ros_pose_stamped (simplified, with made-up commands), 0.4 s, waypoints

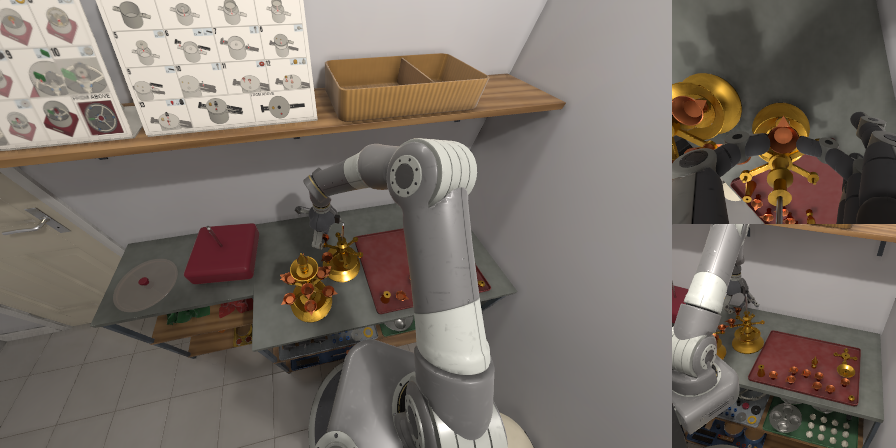R 506 388 178, 2 0 -100, 100 -1 2, 31, tips 0 -29 158, 30 95 175, 0 25 160, -30 105 172. Base. Head 18 50. Camera 13 180 908, 61 19 -77, 30 -95 0
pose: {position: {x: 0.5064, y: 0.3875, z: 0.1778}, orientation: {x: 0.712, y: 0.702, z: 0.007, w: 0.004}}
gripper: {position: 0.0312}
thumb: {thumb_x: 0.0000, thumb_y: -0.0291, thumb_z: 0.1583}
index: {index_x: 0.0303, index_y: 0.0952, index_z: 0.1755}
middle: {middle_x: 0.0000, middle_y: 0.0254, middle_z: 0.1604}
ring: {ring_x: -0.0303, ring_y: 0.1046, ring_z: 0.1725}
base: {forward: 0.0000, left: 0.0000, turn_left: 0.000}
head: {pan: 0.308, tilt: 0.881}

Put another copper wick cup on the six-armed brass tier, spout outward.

pose: {position: {x: 0.5051, y: 0.3881, z: 0.1604}, orientation: {x: 0.725, y: 0.689, z: 0.006, w: 0.004}}
gripper: {position: 0.0169}
thumb: {thumb_x: 0.0000, thumb_y: -0.0229, thumb_z: 0.1559}
index: {index_x: 0.0303, index_y: 0.0950, index_z: 0.1756}
middle: {middle_x: 0.0000, middle_y: 0.0149, middle_z: 0.1557}
ring: {ring_x: -0.0303, ring_y: 0.1083, ring_z: 0.1703}
base: {forward: 0.0002, left: 0.0000, turn_left: 0.000}
